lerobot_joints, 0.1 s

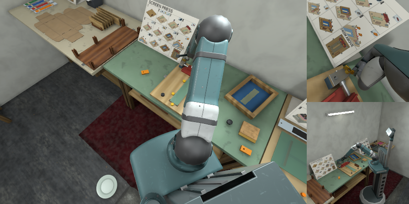R joints 32 50 94 -11 0, 637 -342 50, 14 -9 -99, 84 -52 17, 0, tips 21 44 80, 17 47 124, 6 43 75. Torso joints 695. Base. Camera 3 150 766, 47 -18 -87, -35 -94 0
{"j1.pos": 32.0, "j2.pos": 50.5, "j3.pos": 93.6, "j4.pos": -10.7, "j5.pos": 0.0, "grip.pos": 0, "thumb_x.pos": 21.4, "thumb_y.pos": 43.8, "thumb_z.pos": 80.4, "index_x.pos": 17.3, "index_y.pos": 47.4, "index_z.pos": 123.8, "middle_x.pos": 5.9, "middle_y.pos": 43.2, "middle_z.pos": 74.7, "t1.pos": 694.8, "forward.pos": 0.0, "left.pos": 0.0, "turn_left.pos": 0.0}

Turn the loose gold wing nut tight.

{"j1.pos": 32.2, "j2.pos": 49.4, "j3.pos": 96.1, "j4.pos": -12.3, "j5.pos": 0.0, "grip.pos": 0, "thumb_x.pos": 21.4, "thumb_y.pos": 43.9, "thumb_z.pos": 80.4, "index_x.pos": 18.4, "index_y.pos": 43.2, "index_z.pos": 122.8, "middle_x.pos": 6.0, "middle_y.pos": 43.3, "middle_z.pos": 75.4, "t1.pos": 694.8, "forward.pos": 0.0, "left.pos": 0.0, "turn_left.pos": 0.0}
